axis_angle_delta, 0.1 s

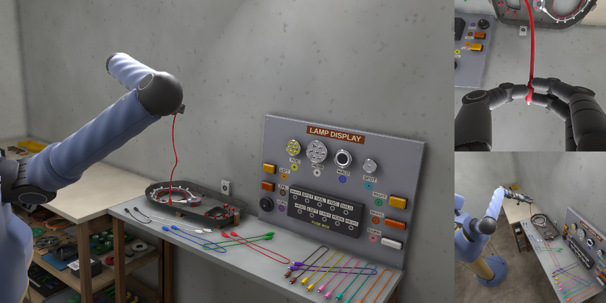R 437 -724 513, 56 -64 -53, 75 66 0, 4, tips 0 -15 159, 15 11 161, -15 13 161. Base. Camera -1272 -596 832, 94 -19 -28, -19 -98 4

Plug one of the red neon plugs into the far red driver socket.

position: 0.9 0.8 -0.2; rotation: 0.38 -0.36 0.85 0.3; gripper: 0.0; thumb: 0.0 1.9 -1.2; index: 0.0 -1.6 -1.0; middle: 0.0 -1.6 -0.9
base: 0.0 0.0 0.0
